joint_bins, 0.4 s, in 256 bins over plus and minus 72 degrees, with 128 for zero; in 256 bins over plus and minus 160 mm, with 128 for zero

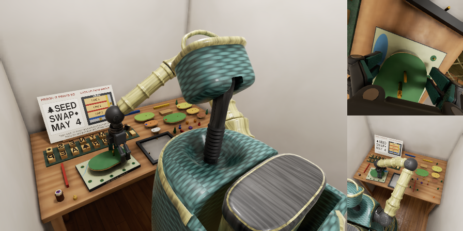R joints 127 15 56 118 -63 -56 -14, 565 74 53, -1 0 -100, -99 -12 1, 108. Torso joints 517. Base. Camera -219 348 740, 69 -54 -49, -59 -80 5

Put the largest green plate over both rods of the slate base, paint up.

125 126 125 128 124 132 131 214 129 128 128 128
